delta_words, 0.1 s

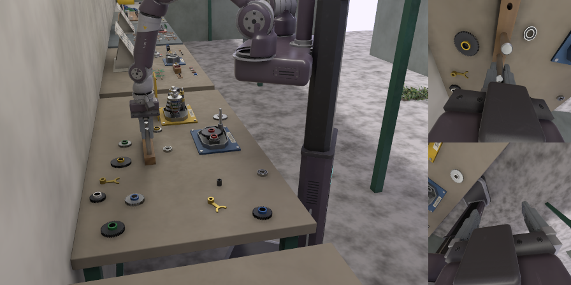R 156 337 1816, 0 100 0, 33 0 94, 94. L -238 542 1225, 1 100 0, 98 -1 22, 16. Base. Camera 648, -1 43 90, 100 1 0

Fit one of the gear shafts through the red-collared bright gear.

R right 0 L up 7 close 16 B500500500
